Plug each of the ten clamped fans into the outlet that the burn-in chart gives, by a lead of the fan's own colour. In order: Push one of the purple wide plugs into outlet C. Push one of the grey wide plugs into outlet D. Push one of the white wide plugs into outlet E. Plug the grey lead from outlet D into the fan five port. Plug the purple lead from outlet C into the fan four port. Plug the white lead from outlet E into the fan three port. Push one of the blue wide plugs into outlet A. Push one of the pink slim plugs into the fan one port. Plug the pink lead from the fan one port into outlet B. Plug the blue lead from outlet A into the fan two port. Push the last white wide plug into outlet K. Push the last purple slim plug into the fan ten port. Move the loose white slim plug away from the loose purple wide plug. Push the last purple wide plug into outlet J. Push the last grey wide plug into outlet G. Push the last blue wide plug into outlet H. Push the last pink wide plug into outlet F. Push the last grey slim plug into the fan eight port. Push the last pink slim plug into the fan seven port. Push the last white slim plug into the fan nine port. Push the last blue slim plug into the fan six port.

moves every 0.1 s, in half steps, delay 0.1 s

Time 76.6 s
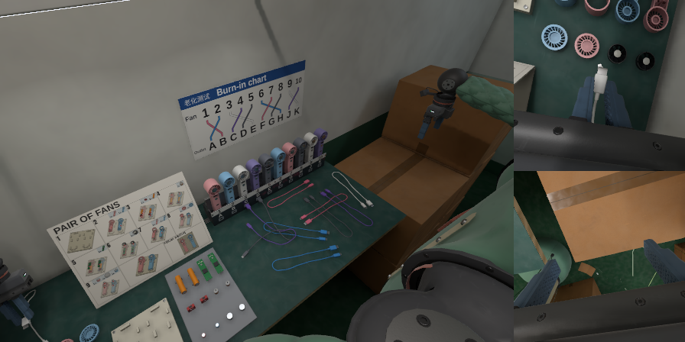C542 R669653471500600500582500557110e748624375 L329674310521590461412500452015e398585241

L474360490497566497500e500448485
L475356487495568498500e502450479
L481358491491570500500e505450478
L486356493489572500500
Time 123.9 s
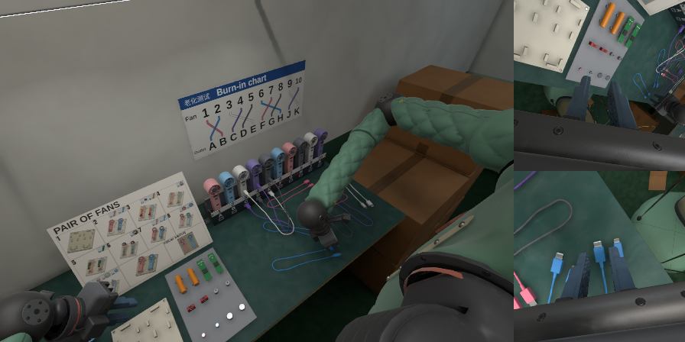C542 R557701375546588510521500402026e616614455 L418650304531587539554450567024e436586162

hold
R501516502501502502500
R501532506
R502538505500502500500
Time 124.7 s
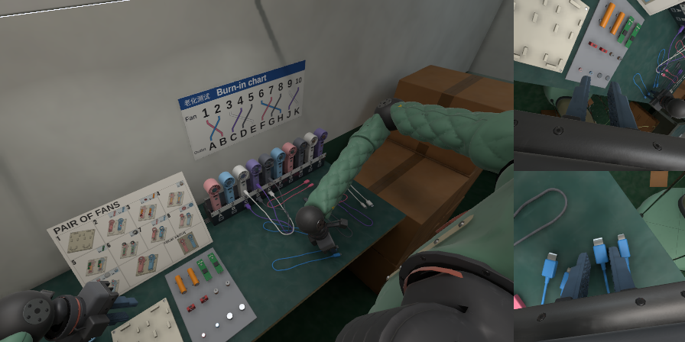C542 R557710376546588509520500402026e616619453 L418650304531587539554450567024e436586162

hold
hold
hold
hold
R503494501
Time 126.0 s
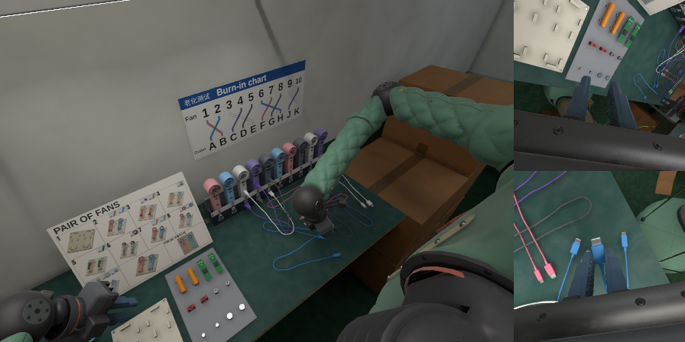C542 R546683379543589519540500409015e607602456 L418650304531587539554450568024e436586162

R397480525502438499500e378410483
R395488526500438500500e386414477 Le494504507
R393496526501436502500
R394502524501436502500
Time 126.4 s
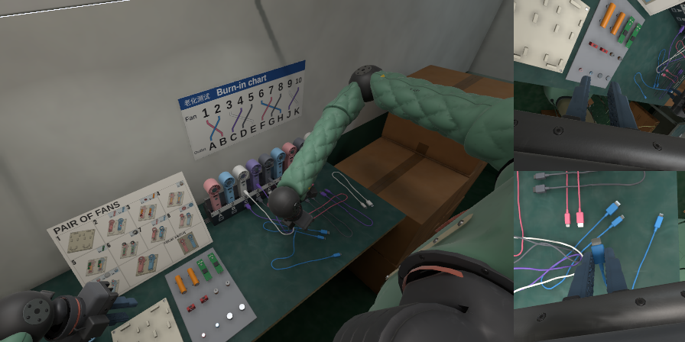C542 R523681384530588536577500436015e584586452 L418650304531587539554450567024e436587162

R396504523501438502500
R394506524499438503500
R392508523499436503500e455492479
R392510523499436503500e460498479
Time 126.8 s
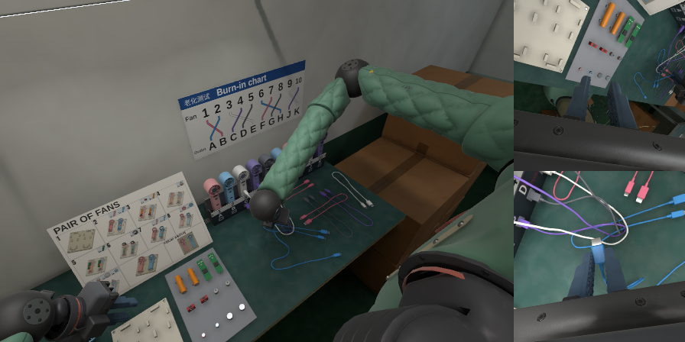C542 R500683390511588546598500478015e572581447 L418650304531587539554450567024e436587162

R391514521501436502500e460496479
R393514520501438502500e462492480
R395516519499440503500e465490481
R403520520499444503500
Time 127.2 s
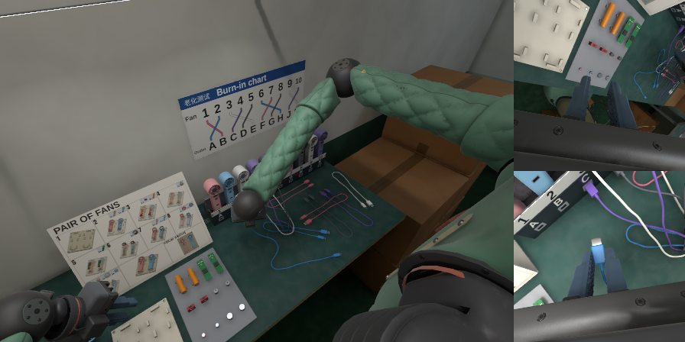C542 R476687394489588546597499524015e565578443 L418650304531587539554450567024e436587162

R410526519498448501500
R420530521498454501500
R441544520499470503500
R464554518499484503500
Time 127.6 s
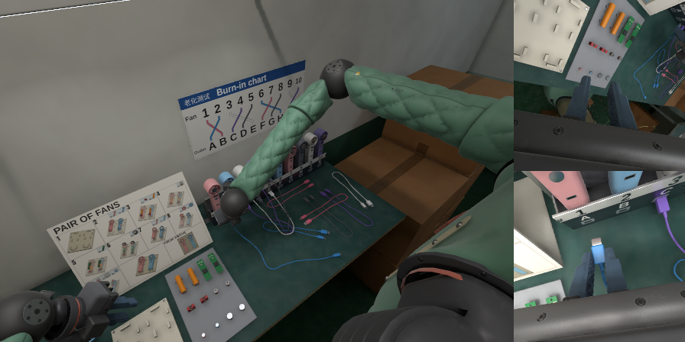C542 R458694399475588540585499553015e560580441 L418650304531587539554450567024e436588162

R481556517
R491548515
R497528508
R502508504501498502500
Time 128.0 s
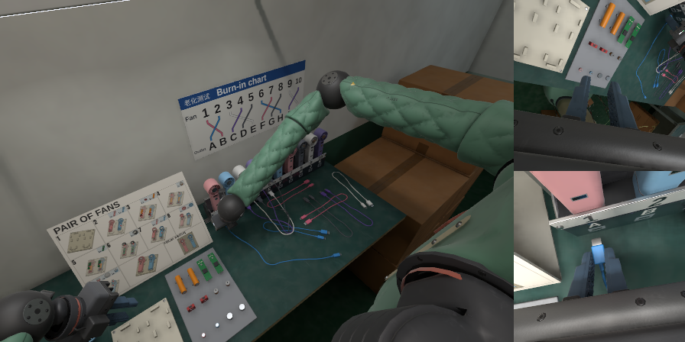C542 R455704402474588539583500556015e558587439 L418650304531587539554450568024e436588162

hold
R504496500500500500500
R504496498
R502498499
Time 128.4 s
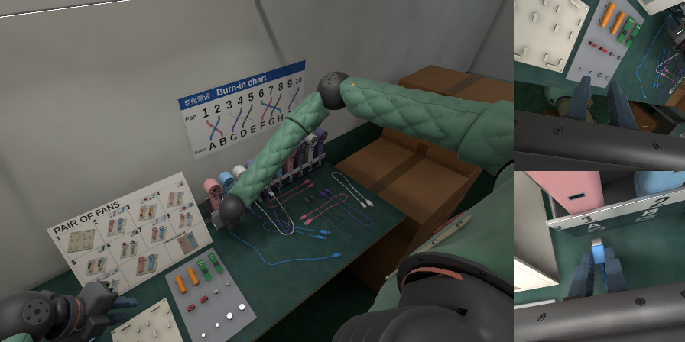C542 R455704402473588539583500556015e559587439 L418650304531587539554450567024e436588162

R502500504
R500500511
R499498512
R496496511
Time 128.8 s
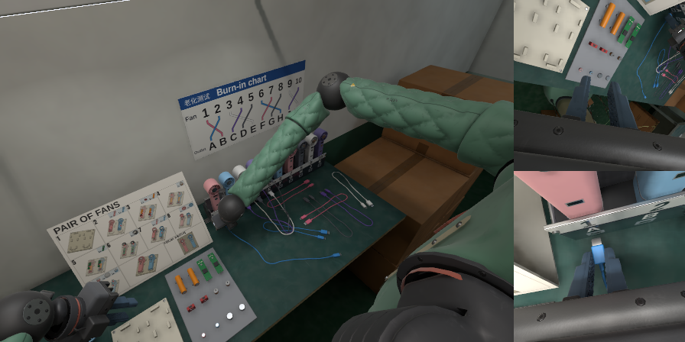C542 R454705404474588539583500556015e559587439 L418650304531587539554450567024e436588162

R496496511
R494496511
R491496515
R488498521
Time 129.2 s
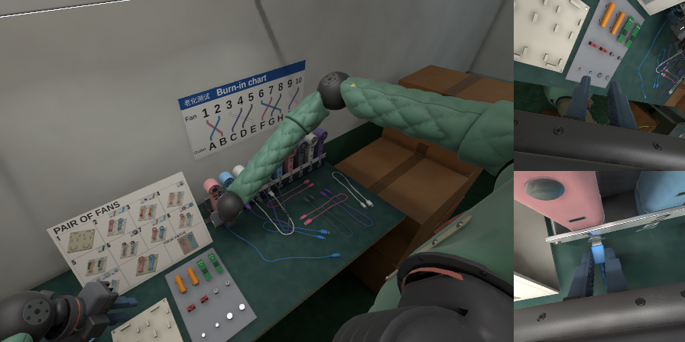C542 R453705406474589538583500556015e559587439 L418650304531587539554450567024e436588162

R489498518
hold
R500498504
R504498498
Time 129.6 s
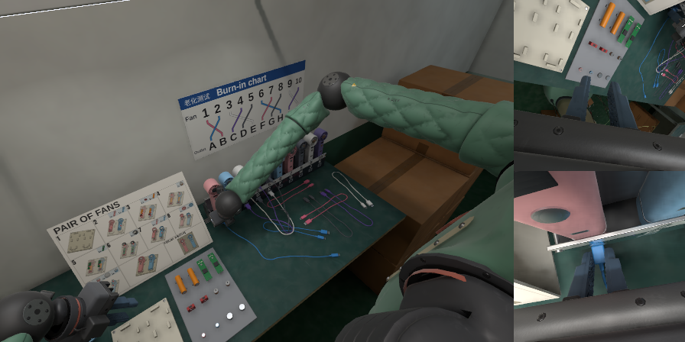C542 R453705407474589538583500556015e559587439 L418650304531587539554450567024e436588162

hold
R503496497
hold
hold
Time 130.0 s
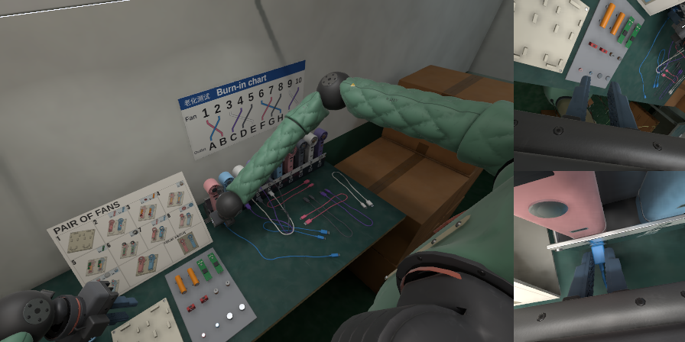C542 R453705407474588539583500556015e559587439 L418650304531587539554450568024e436588162

R504496498500500500510
hold
hold
hold
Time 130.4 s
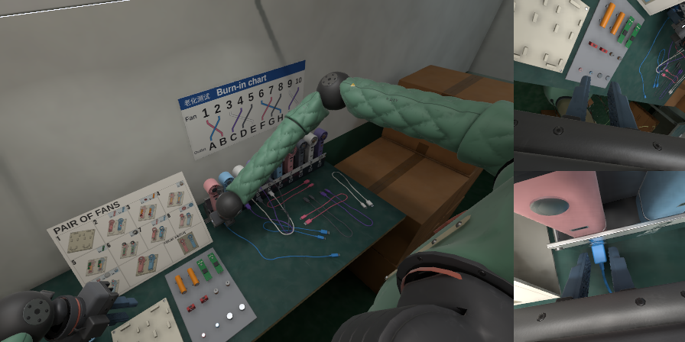C542 R453705406474588539583500556025e559587439 L418650304531587539554450567024e436588161

R504494498
R506476495
R508452490
R513426485
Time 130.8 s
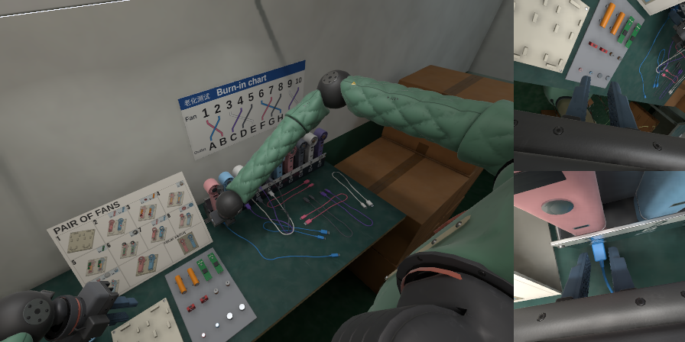C542 R453700406474588539583500556025e560583440 L418650304531587539554450567024e436588162

R519412485498502501500
R537412499498512501500
R559422513497522503500e536454521
R578442532498532505500
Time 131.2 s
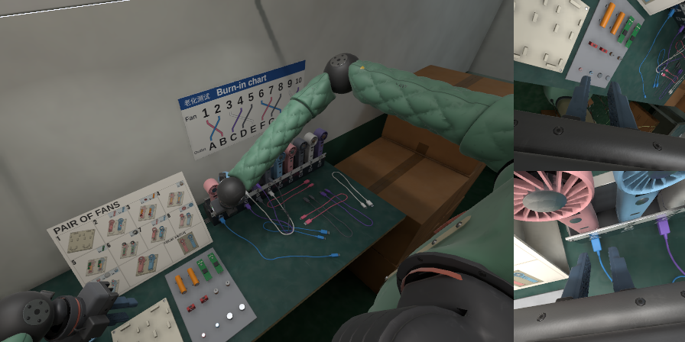C542 R461682405476588540587502549025e567572445 L418650304531587539554450567024e436587162

R591456546498540505500
R602472555498546505500
R601478557498548505500
R602484561498550505500
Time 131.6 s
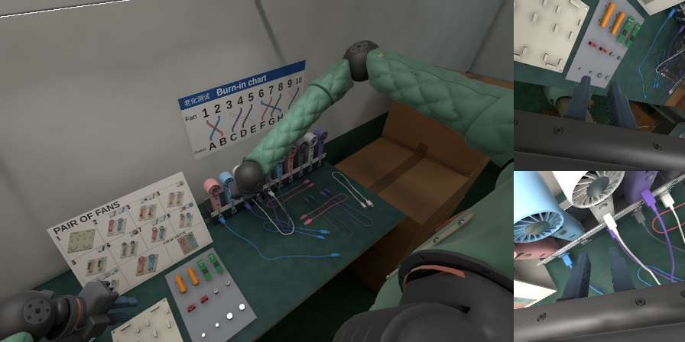C542 R481675416485588545598507520025e583569452 L418650304531587539554450567024e436587162

R605488562499550507497
R605492562501550508500e579506524
R606494564501550508500e580504521 Le489498509
R607496566501552506500
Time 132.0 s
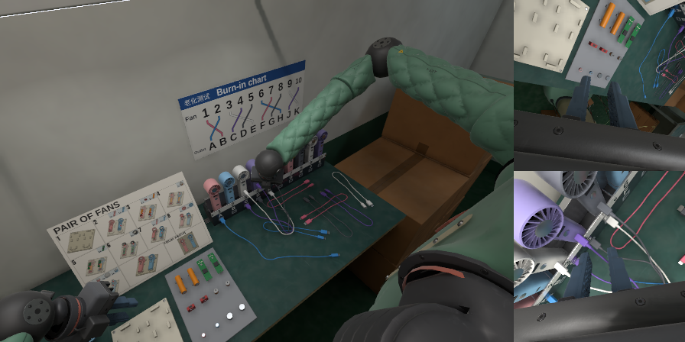C542 R504674429497588548598513482022e604569458 L418650304531587539554450568024e436588161

R606496564502550505500
R609504565503552507500
R608504563503552507500
R608510563504550505500e584514506
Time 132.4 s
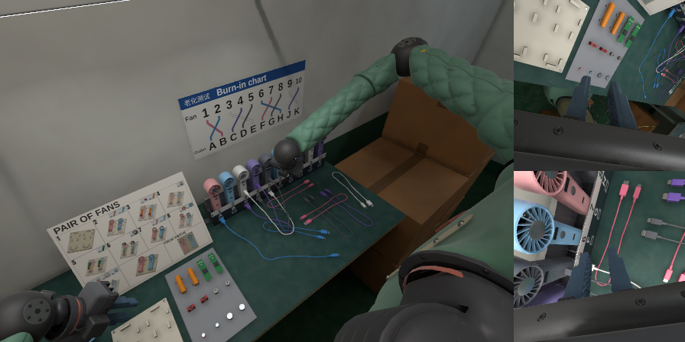C542 R526674443511587548583518447022e625572461 L418650304531587539554450567024e436587162

R608516563506550504500e578516502
R600532560507548506500e566522501
R592552553506544504500
R557574533503528503500
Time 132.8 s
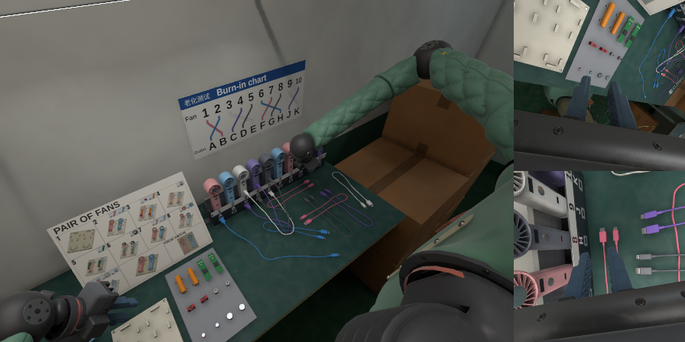C542 R547682455525586545559524423022e642576461 L418650304531587539554450567024e436587161

R526590514501512502500
R508582503 L502498499
R502560499
R504530498
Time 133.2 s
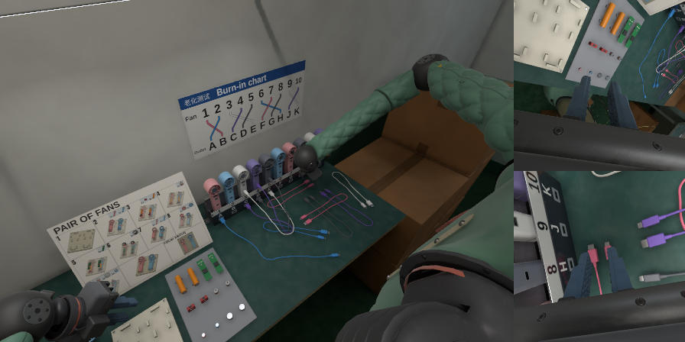C542 R550699458527586544554524420022e641586460 L418650304531587539554450568024e436587162

R504508498
R504498498500500500500
hold
R502498499
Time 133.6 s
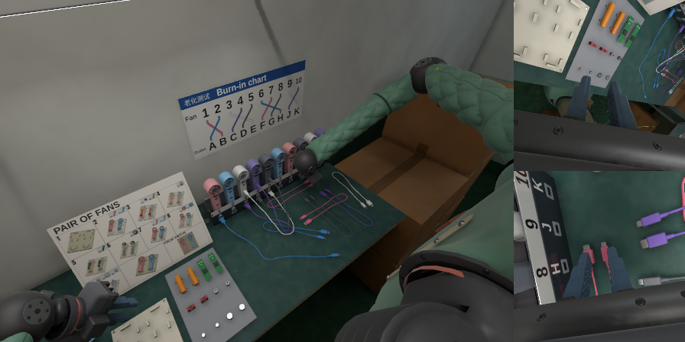C542 R551700457527586544554524420022e641587460 L418650304531587539554450567024e436587161

R505506496
R509516491
R506524495e482512499
R501526502
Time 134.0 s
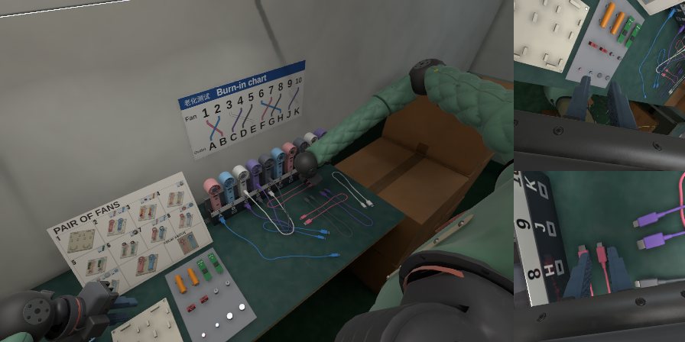C542 R552704456527586544554524420022e640589460 L418650304531587539554450567024e436587162

R500524504
R500522504
R501514502
R500506500
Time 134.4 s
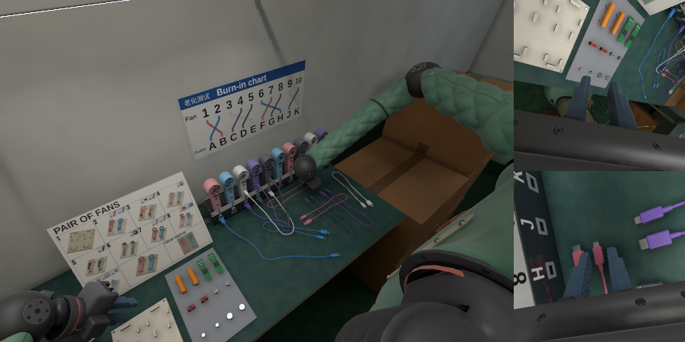C542 R551709457527586544554524420022e638591460 L418650304531587539554450568024e436587162

hold
hold
R504498500500502500478
hold
hold
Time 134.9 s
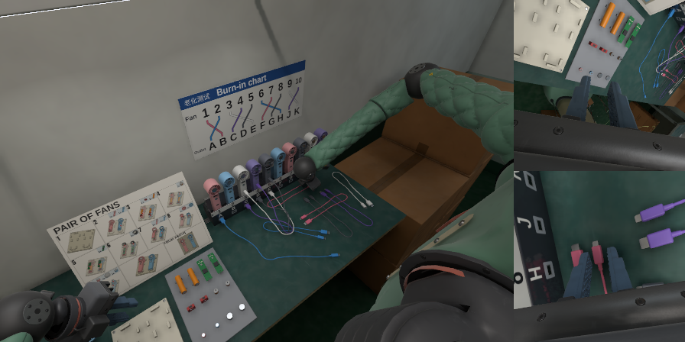C542 R551709457527586544554524419015e638591460 L418650304531587539554450567024e436587162

hold
hold
R503502501
hold
